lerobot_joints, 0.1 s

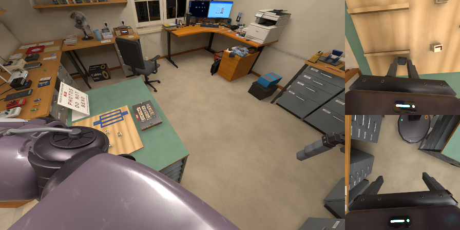R joints -17 139 43 121 -75 47 154, 387 -217 380, 0 0 -100, 0 100 0, 110. L joints 57 134 -117 117 -35 0 -59, 47 536 37, 0 0 -100, 80 -59 0, 26. Torso joints 835. Base. Head 35 50. Camera 115 46 661, 52 37 -77, 57 -82 0
{"right_j1.pos": -17.0, "right_j2.pos": 139.2, "right_j3.pos": 43.4, "right_j4.pos": 120.5, "right_j5.pos": -74.6, "right_j6.pos": 47.2, "right_j7.pos": 154.0, "right_grip.pos": 100, "left_j1.pos": 56.7, "left_j2.pos": 134.0, "left_j3.pos": -116.5, "left_j4.pos": 117.5, "left_j5.pos": -34.7, "left_j6.pos": 0.2, "left_j7.pos": -58.8, "left_grip.pos": 24, "t1.pos": 834.7, "forward.pos": 0.0, "left.pos": 0.0, "turn_left.pos": 0.0, "pan.pos": 35.1, "tilt.pos": 50.0}

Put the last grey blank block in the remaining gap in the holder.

{"right_j1.pos": -16.8, "right_j2.pos": 139.0, "right_j3.pos": 43.4, "right_j4.pos": 120.6, "right_j5.pos": -74.7, "right_j6.pos": 47.3, "right_j7.pos": 153.9, "right_grip.pos": 100, "left_j1.pos": 56.9, "left_j2.pos": 133.1, "left_j3.pos": -117.8, "left_j4.pos": 116.9, "left_j5.pos": -33.5, "left_j6.pos": -0.3, "left_j7.pos": -58.9, "left_grip.pos": 24, "t1.pos": 834.3, "forward.pos": 0.0, "left.pos": 0.0, "turn_left.pos": 0.0, "pan.pos": 35.0, "tilt.pos": 50.0}
